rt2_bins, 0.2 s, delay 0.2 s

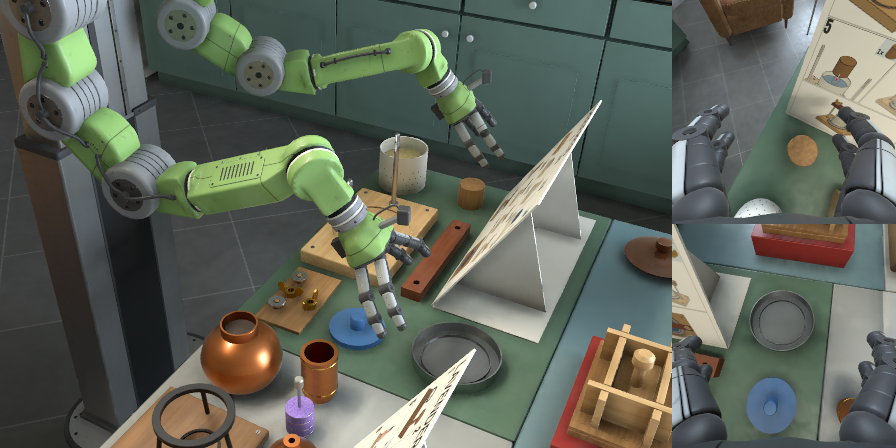R 620 -101 924, 60 12 -79, 21 -98 1, 126, tips 18 -93 134, 18 93 134, -18 93 134, -18 -92 135. L 567 425 933, 58 27 -77, 43 -91 0, 122, tips 18 69 147, 18 -69 147, -18 -69 147, -18 69 147. Base. Camera 954 -958 1676, -39 73 -56, 88 48 1

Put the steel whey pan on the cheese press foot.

0 143 132 117 119 150 156 0 128 129 129 128 126 129 128 126 129 128 130 129 128 128 128 128 128 128 8 128 128 128 128 128 128 128 128 128 128 128 128 128 128 128
